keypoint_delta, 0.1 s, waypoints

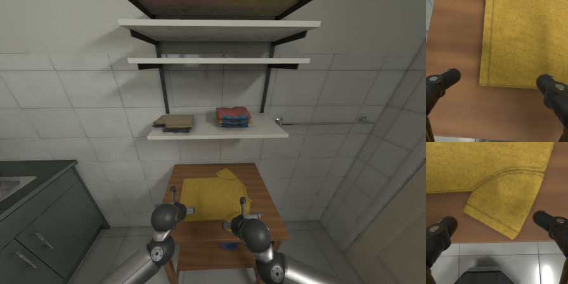R 104 583 362, -4 78 63, 100 -1 7, 79, tips 0 -51 145, 23 102 129, 0 45 147, -23 102 129. L -150 577 414, -3 76 65, 100 -1 5, 79, tips 0 51 145, 23 -100 131, 0 -46 147, -23 -100 131. Base. Head -3 29. Camera 1452, 0 48 88, 100 0 0

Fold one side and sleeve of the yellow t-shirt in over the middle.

R499503498511501501487501500t500500500i500500500m500493499r500500500 L504504501487500499511498501t500499500i500497497m500507500r500497497 B500501500 E498501
